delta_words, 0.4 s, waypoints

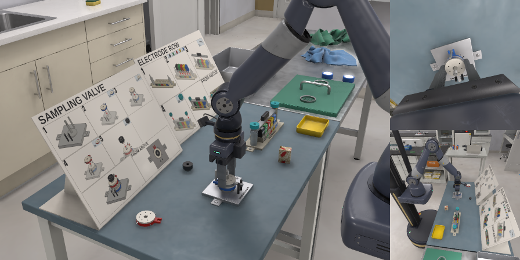R 73 624 934, 0 100 0, 49 0 87, 45. Base. Camera 666, -1 46 89, 100 2 0

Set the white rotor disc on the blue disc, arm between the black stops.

R up 2 open 11 B500500500
